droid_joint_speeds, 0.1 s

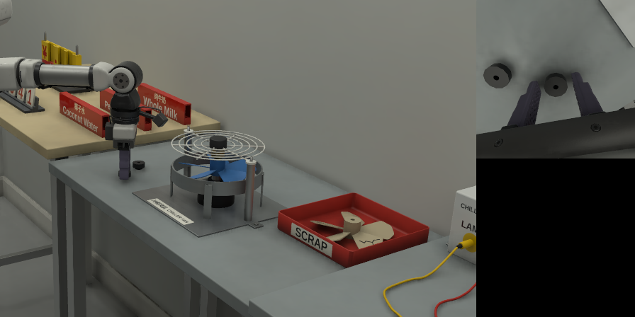R joints -50 92 86 116 86 93 -13, 672 -64 19, -1 0 -100, -80 -60 0, 43. Torso joints 543. Camera -665 -1216 667, 80 50 -33, 55 -84 5

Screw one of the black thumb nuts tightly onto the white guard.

[0.01, 0.00, 0.02, 0.00, 0.02, -0.01, 0.00, 0.61, 0.000]
